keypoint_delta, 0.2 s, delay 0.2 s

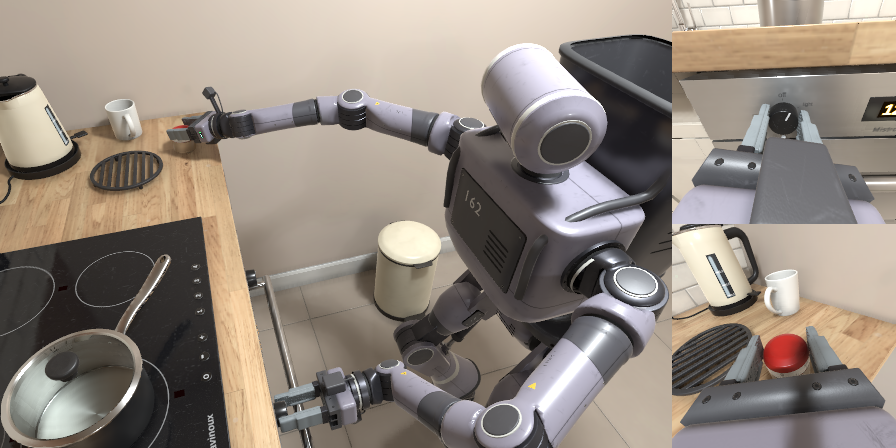R -432 621 1127, -91 24 33, 34 0 94, 61. L -95 785 397, -96 1 -29, -28 22 93, 41. Camera 1593, 0 65 76, 100 0 0

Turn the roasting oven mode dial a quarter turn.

R484518476517510571544509535 L498502499508524476492476525
